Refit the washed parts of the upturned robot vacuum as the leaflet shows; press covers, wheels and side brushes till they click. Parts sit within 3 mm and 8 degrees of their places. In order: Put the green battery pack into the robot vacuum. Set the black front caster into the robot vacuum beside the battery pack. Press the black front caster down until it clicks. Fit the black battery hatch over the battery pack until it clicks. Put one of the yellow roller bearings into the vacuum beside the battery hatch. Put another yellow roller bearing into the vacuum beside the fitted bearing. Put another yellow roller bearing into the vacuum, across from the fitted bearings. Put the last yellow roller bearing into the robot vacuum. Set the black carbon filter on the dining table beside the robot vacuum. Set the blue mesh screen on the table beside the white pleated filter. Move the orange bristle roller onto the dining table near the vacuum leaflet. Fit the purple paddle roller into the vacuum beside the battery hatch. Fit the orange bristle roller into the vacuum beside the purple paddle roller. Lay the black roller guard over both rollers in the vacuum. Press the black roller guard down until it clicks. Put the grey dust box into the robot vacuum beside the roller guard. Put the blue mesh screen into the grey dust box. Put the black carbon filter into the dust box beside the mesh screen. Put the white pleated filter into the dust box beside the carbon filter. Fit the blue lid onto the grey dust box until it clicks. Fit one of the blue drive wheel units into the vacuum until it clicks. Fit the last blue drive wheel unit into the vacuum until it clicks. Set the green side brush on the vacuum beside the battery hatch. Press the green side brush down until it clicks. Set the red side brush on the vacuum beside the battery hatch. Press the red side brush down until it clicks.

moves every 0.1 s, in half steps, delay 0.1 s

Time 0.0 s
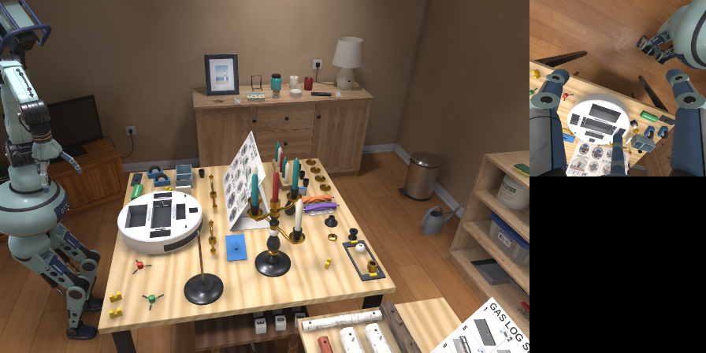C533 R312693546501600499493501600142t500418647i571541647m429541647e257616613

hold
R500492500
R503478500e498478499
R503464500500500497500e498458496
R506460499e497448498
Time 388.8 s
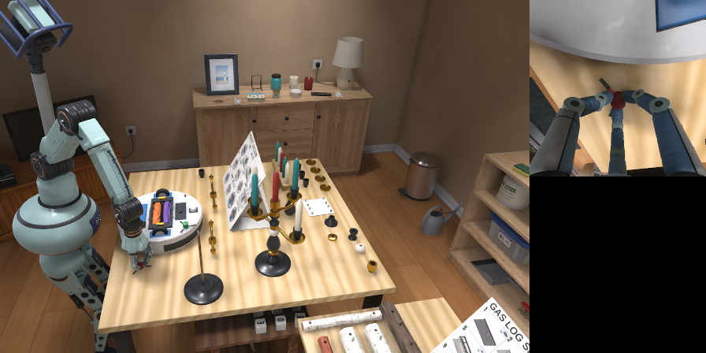C533 R387766511500600500584501445018t500483647i515508647m485508647e347634545

Rt500507497i487494493m513495493
hold
R500498500
R501482498t500501499i498500499m501500499
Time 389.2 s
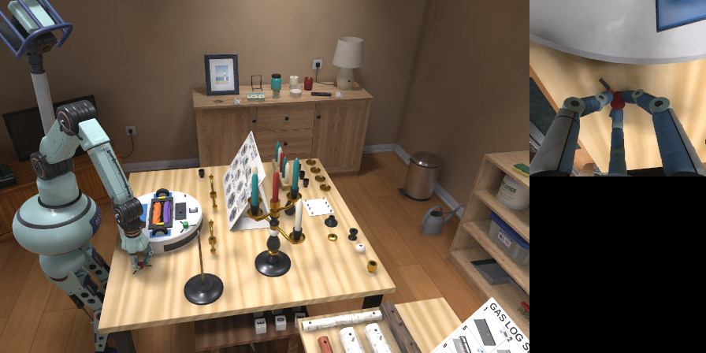C533 R387765511500600500584501445017t500484647i515507647m486508647e347634545

R500460503t500502498i497501499m502500499
R496436515t500503498i496500499m504499499
R492418532t500505498i494499498m507498498
R491412547500498500500t500505499i492497497m509497498
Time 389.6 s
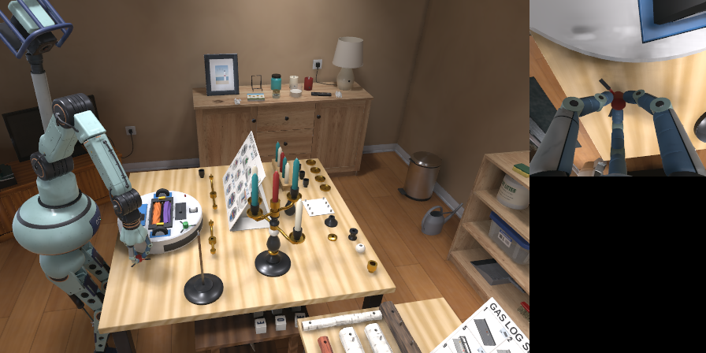C533 R386752514500600500584500445018t500484646i515509647m484509647e340626551

R493418558t500505499i491496496m510496496
R500430571502498501500
R510446581
R522468591500498503500
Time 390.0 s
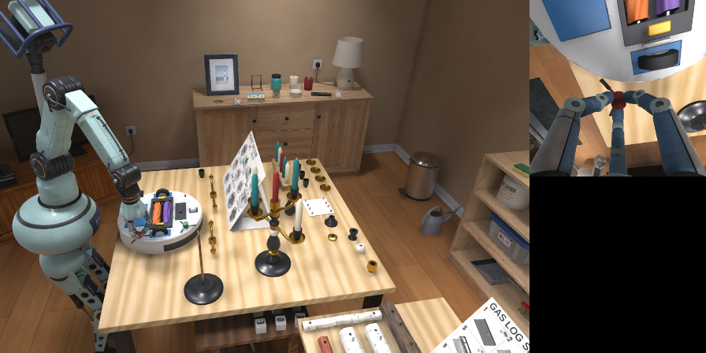C533 R386737529500600500585500447018t500485647i515509647m485509648e331617564

R529486596500498503500
R535496598502496501500
R539500596
R540504595502498501500
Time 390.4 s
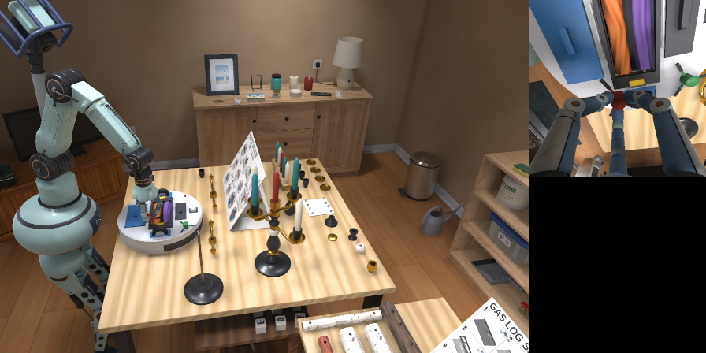C533 R393735551499600500586501448018t500485647i515509647m485509648e332616572

R541506596503498502500
R541506596503498500500
R541506596503498500500
R540508595
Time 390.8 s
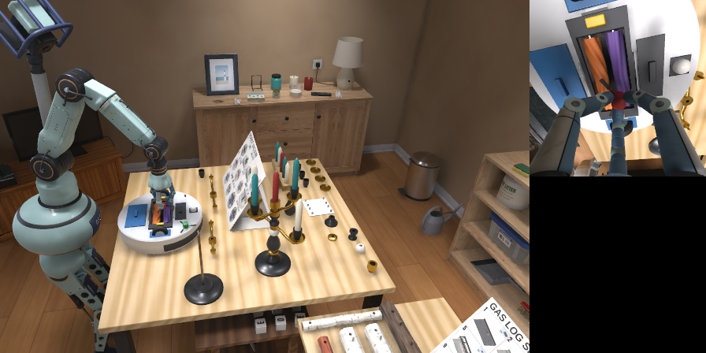C533 R402736572498600500586502450018t500485647i515509647m485509648e337618579

R541508593503498500500
R541508593
R539508589500498500500
R533510577500498500500
